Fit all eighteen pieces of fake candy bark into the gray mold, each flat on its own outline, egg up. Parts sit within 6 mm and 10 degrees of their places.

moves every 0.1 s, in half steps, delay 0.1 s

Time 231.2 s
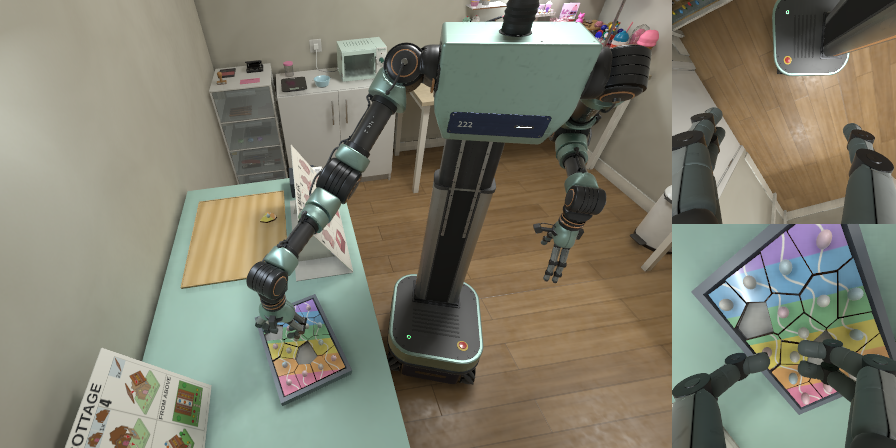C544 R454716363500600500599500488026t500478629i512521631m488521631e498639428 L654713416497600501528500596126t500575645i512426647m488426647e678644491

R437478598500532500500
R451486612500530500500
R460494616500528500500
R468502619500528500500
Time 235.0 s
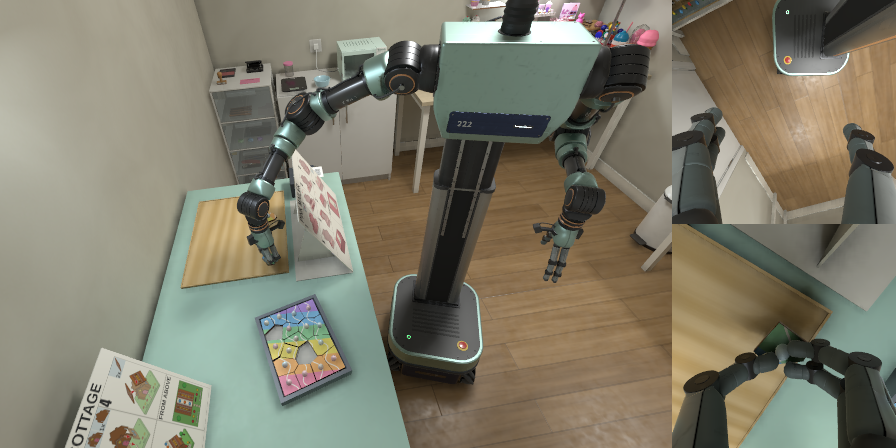C544 R434721434499600500561500420005t500487629i512511631m488507630e474621489 L654712416497600501528500596126t500575645i512426647m488426647e678644491

R495486478499574498500
R498490481500578500500
R501492482500580500500
R503494483500580500500
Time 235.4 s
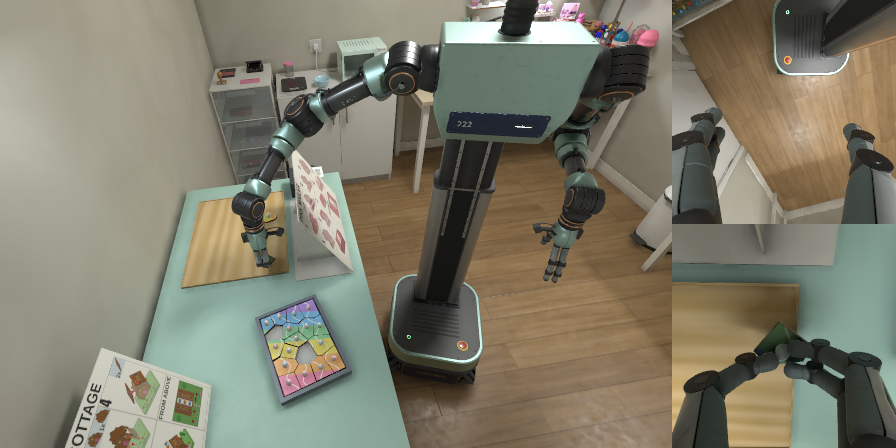C544 R433718430500600500521500402005t500487629i512511631m488507630e474622487 L654712416497600501528500596126t500575645i512426647m488426647e678644491

R506498484500578500500
R506500484500578500500
R507500486500578500500
R507500486500572500500
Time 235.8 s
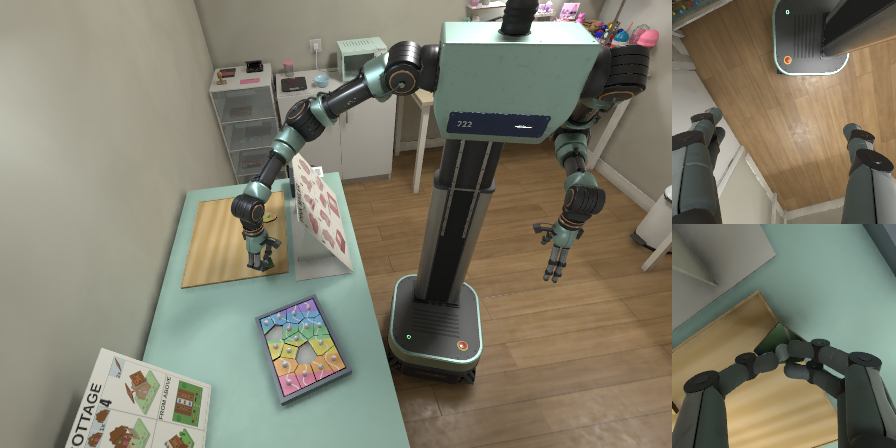C544 R433718426500600500459500409005t500487629i512511631m488507630e475625484 L654712416497600501528500596126t500575645i512426647m488426647e678644491

R506500489500560500500
R503500492500546500500
R502498495500530500500
R503498497500514500500
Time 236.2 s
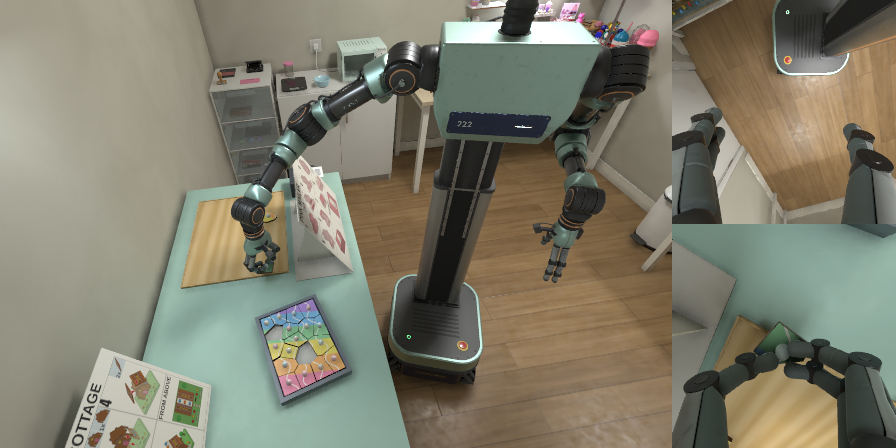C544 R434718424500600500426500433005t500487629i512511631m488507630e476627483 L654712416497600501528500596126t500575645i512426647m488426647e678644491

hold
R503498501
hold
B501500501
B510502511
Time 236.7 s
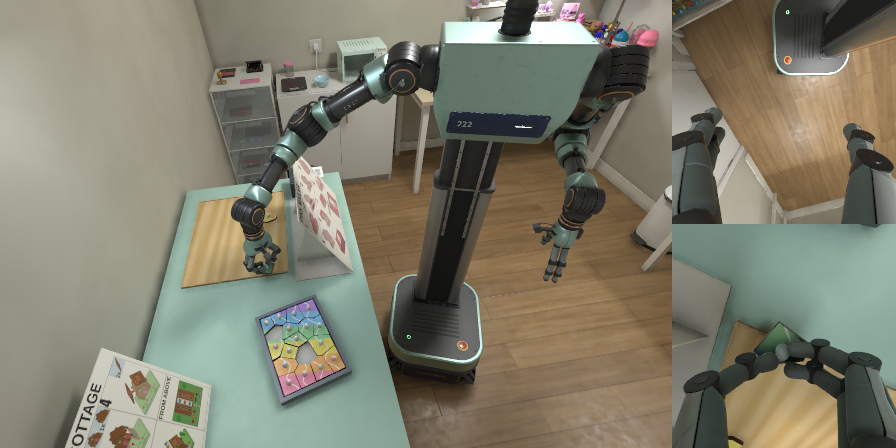C544 R434719423500600500420500440005t500487629i512511631m488507630e476628482 L654712416497600501528500596126t500575645i512426647m488426647e678644491

B525504527
B540507543
B548509552
B546509550
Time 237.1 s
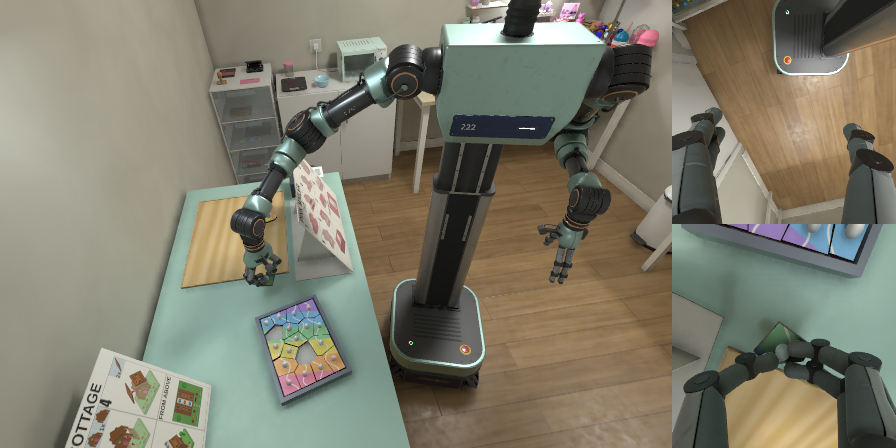C544 R436718411500600499423499436005t500487629i512511631m488507630e475628465 L656712415497600500523501597126t500575645i512426647m488426647e676644487

B534507537
B517503519
hold
hold
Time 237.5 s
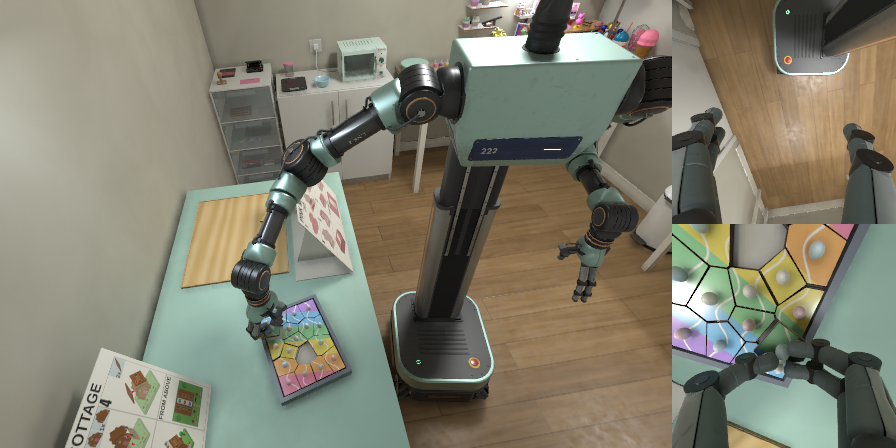C544 R446719368500600501432501427005t500487629i512511631m488507630e477627436 L663713400497600502511499599126t500575645i512426647m488426647e674644480

hold
hold
hold
hold
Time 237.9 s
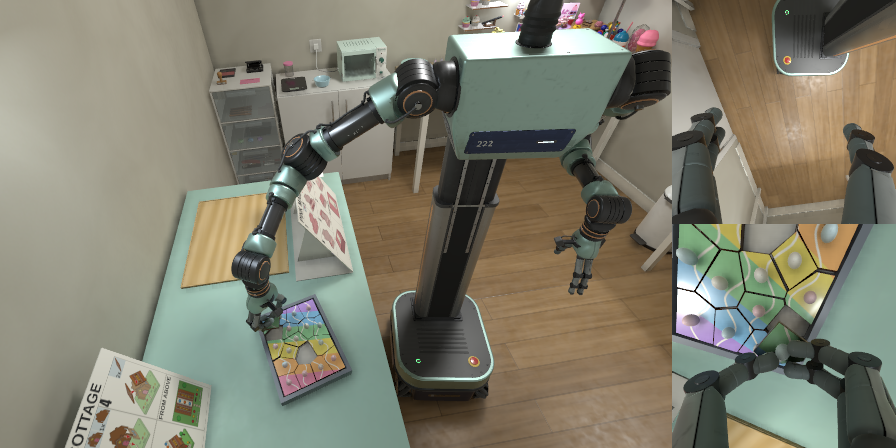C544 R445718373501600499432500427005t500487629i512511631m488507630e476628437 L663712405497600500511500599126t500575645i512426647m488426647e674644481

hold
hold
hold
hold
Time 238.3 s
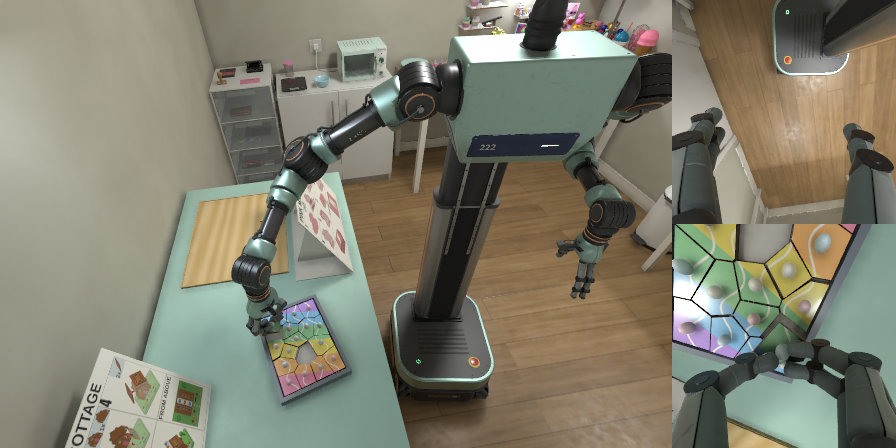C544 R445719371500600500432500427005t500487629i512511631m488507630e477628437 L663713402497600501511500599126t500575645i512426647m488426647e674644481

R503508497
R504520494500502500500
R505528496
R504526498
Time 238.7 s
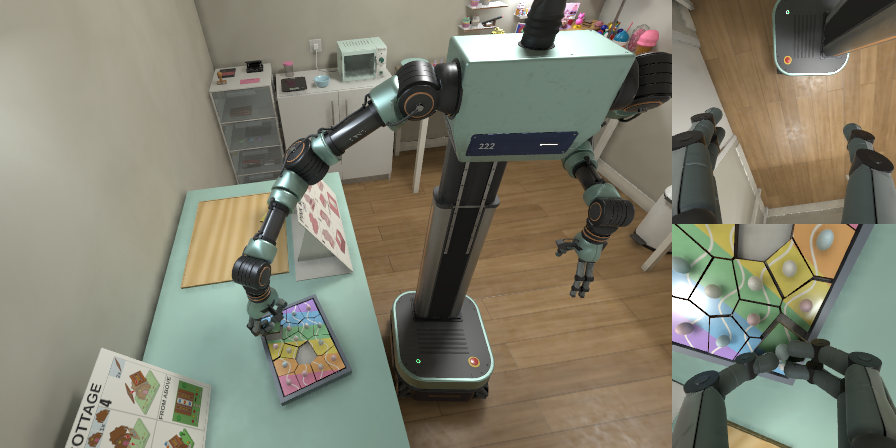C544 R445721371501600500431500427005t500487629i512511631m488507630e478630436 L663712403497600501511500599126t500575645i512426647m488426647e674644481

R503520501
R503512501
hold
hold
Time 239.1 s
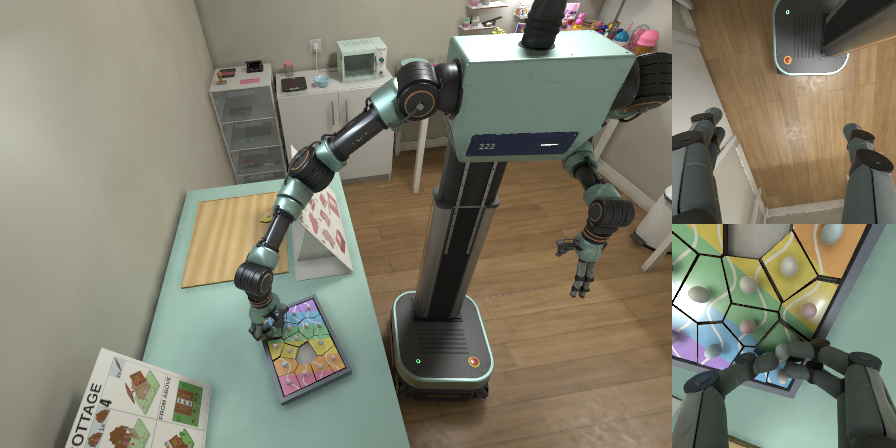C544 R446725371501600500431500427005t500487629i512511631m488507630e481634434 L663712403497600501511500599126t500575645i512426647m488426647e674644481

hold
R502500499
R502504499
R502508499
R502510499
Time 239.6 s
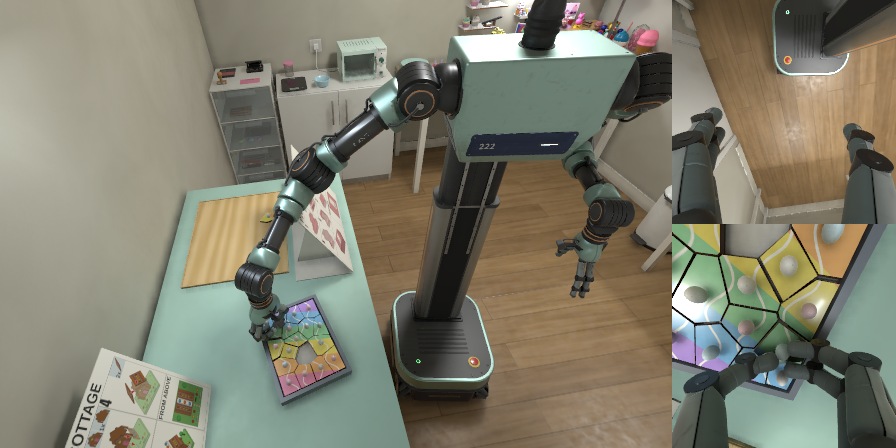C544 R446726370501600500431500427005t500487629i512511631m488507630e481634433 L663712403497600501511500599126t500575645i512426647m488426647e674644481

R503508501t500502499i500495497
R503506501
R501502502
hold
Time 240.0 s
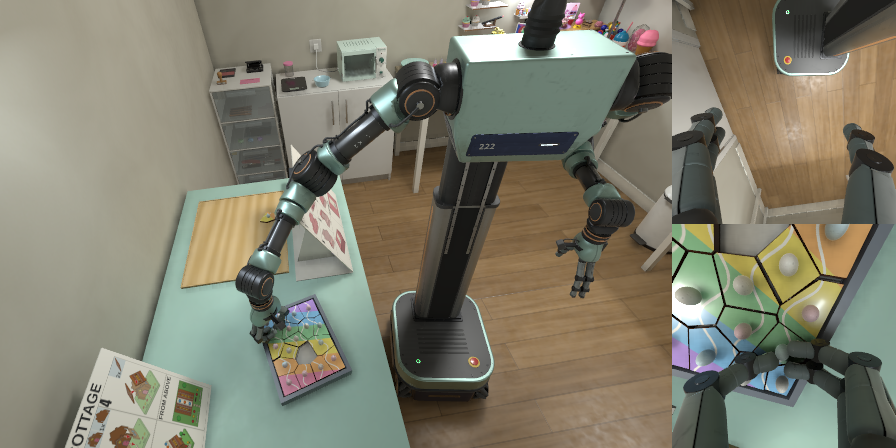C544 R446728370501600500431500427005t500486629i512511631m488507630e482636432 L663712403497600501511500599126t500575645i512426647m488426647e674644481

hold
Ri500496499
R503502501t500501500i500499500
Rt500499500i500501500m500501500
Rt500497500i500502500m500503500
Rt500496500i500504500m500504500
Rt500495500i500505500m500505500
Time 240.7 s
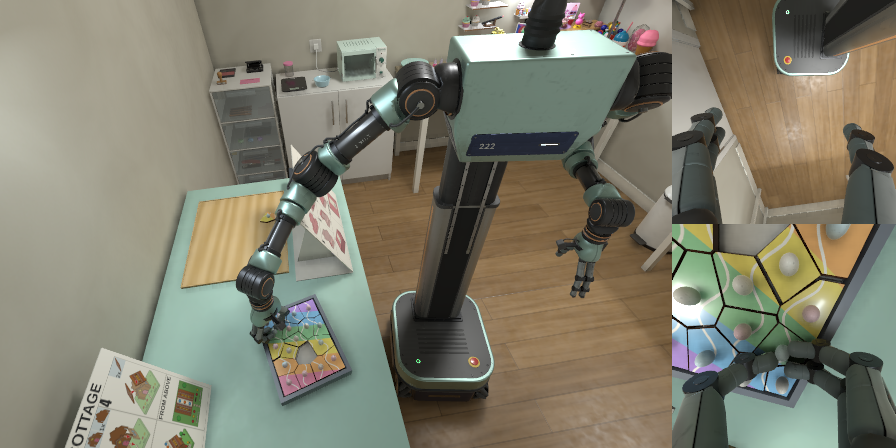C544 R446728370501600500431500427007t500485629i512512631m488508630e483636432 L663713403497600501511500599126t500575645i512426647m488426647e674644481

Rt500492501i500509500m500511501
Rt500495500i500507500m500510501
Rm500508501
hold
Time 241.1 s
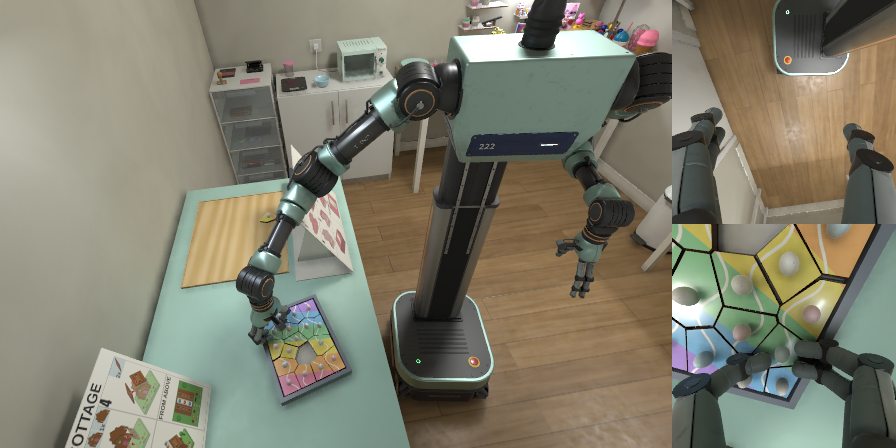C544 R446729370501600500431500427023t500478630i512519631m488517630e483636432 L663712403497600501511500599126t500575645i512426647m488426647e674644481

Rm500502500
Rm500502500
hold
R501496502
R501492502
R500478500m500502501
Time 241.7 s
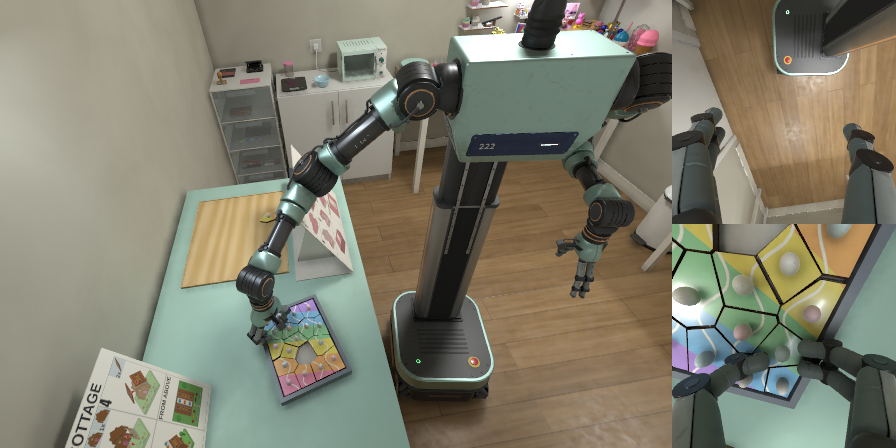C544 R446729370501600500431500427026t500477629i512521631m488521630e483636432 L663712403497600501511500599126t500575645i512426647m488426647e674644481

R501464502m500501500
R494458511501498502500
R487464525500494500500m500499500
R476478544500490500500
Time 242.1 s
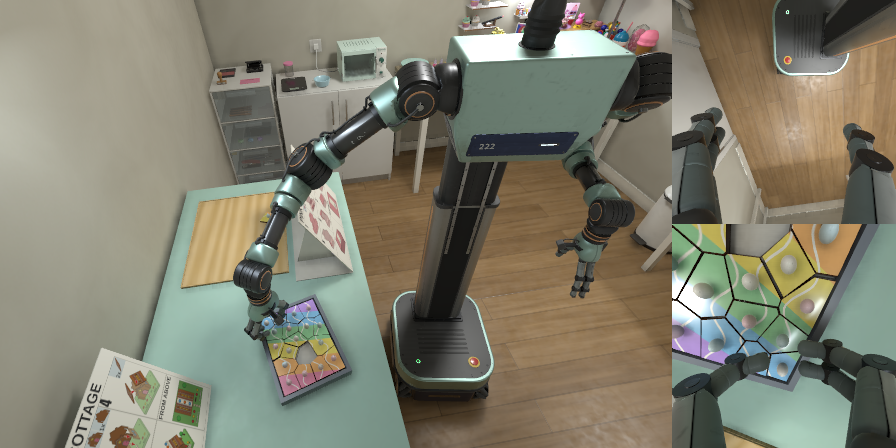C544 R445722372500600500432500427027t500477629i512521631m488522631e479632435 L663712403497600501511500599126t500575645i512426647m488426647e674644481

R466490561500486500500
R454496578500482500500
R447498587500480500500
R446498590500480500500
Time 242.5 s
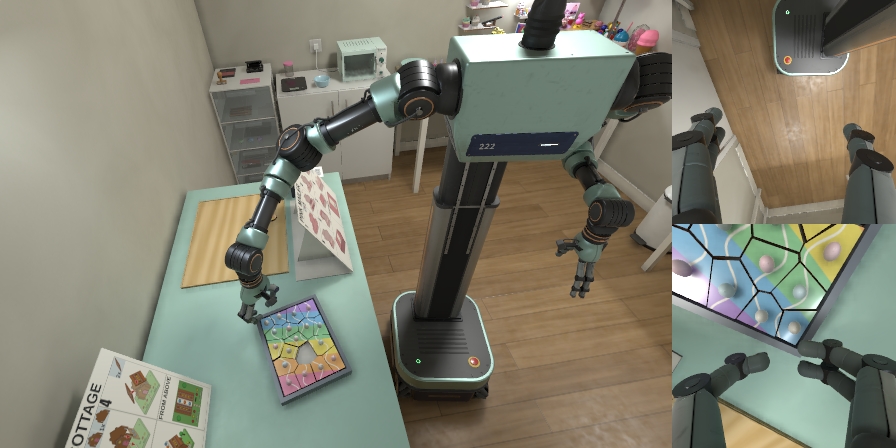C544 R437720385500600500440500420026t500477629i512521631m488521631e473622442 L663712403497600501511500599126t500575645i512426647m488426647e674644481

R446498590500480500500
R451498581500482500500
R457498572500484500500
R472498550501488502500 L502500499
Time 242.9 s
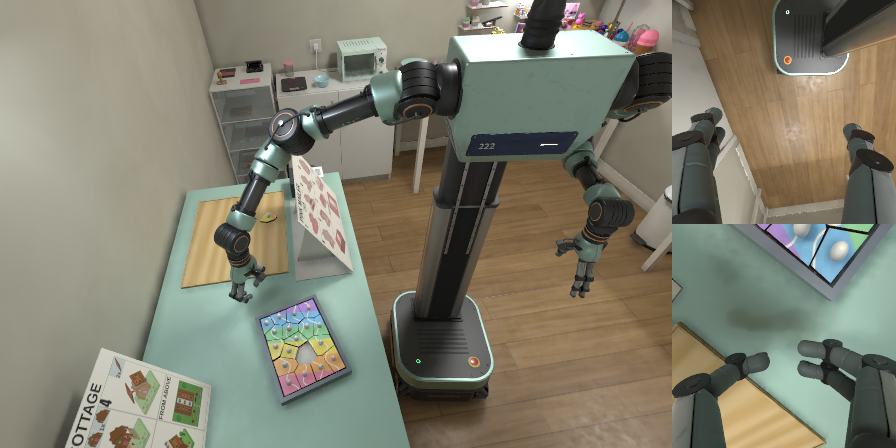C544 R426721402500600500452500413026t500477629i512521631m488521631e470612446 L663712403497600501511500599126t500575645i512426647m488426647e674644481

R482498532501492502500
R494498516
hold
hold
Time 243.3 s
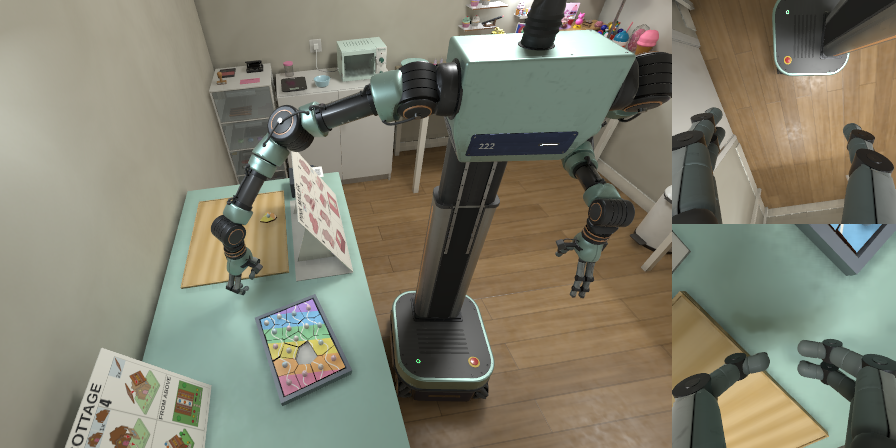C544 R422721408500600500456500410026t500477629i512521631m488521631e469611447 L663712403497600501511500599126t500575645i512426647m488426647e674644481

R502498499
hold
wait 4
R504498498
hold
